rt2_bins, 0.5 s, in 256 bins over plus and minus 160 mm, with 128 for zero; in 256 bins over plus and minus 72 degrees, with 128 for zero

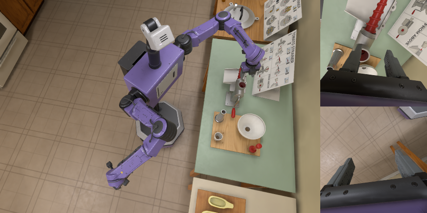R 247 -568 168, 0 0 -100, 0 100 0, 94. L 473 357 273, 13 7 -99, 72 68 14, 53. Base. Camera 486 -447 1378, -27 27 -93, 79 61 -5

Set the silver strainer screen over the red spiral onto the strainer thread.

0 128 128 128 128 128 128 0 151 41 143 121 132 184 110 128 128 128
